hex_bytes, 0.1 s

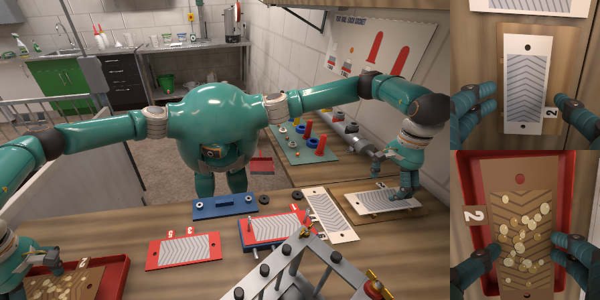R -393 465 165, 1 100 -3, 12 -3 -99, 58, tips 0 -37 145, 12 38 147, -12 38 147. L 439 451 409, 0 100 0, -13 0 99, 68, tips 0 43 145, 12 -42 147, -12 -42 147. Base. Camera 552, -3 60 80, 100 5 0

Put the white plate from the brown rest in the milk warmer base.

7F67F68437F780A80EA7C8008008008008008008008008007E5801840800800800752800800800800800800800800800800800800
